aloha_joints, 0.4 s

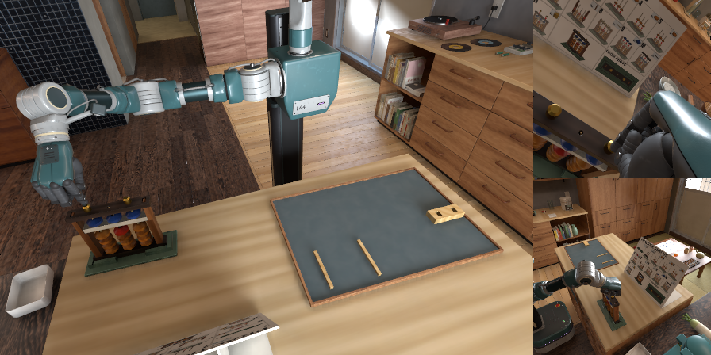R joints 94 97 -67 69 95 -80 -24, 387 -671 1004, 2 0 -100, 100 -8 2, 0, tips 21 44 80, 18 46 124, 6 44 74, -10 40 66, -22 39 60. Torso joints 565. Base. Camera 977 -401 1444, -74 20 -64, 31 95 -6
[1.645, 1.693, -1.177, 1.196, 1.658, -1.395, -0.419, 0.00, 0.021, 0.044, 0.080, 0.018, 0.046, 0.124, 0.006, 0.044, 0.074, -0.010, 0.040, 0.066, -0.022, 0.039, 0.060, 0.565, 0.000, 0.000, 0.000]

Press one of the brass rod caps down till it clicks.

[1.628, 1.708, -1.208, 1.204, 1.686, -1.353, -0.427, 0.00, 0.021, 0.045, 0.080, 0.017, 0.049, 0.125, 0.006, 0.043, 0.075, -0.010, 0.040, 0.067, -0.022, 0.039, 0.060, 0.565, 0.000, 0.000, 0.000]
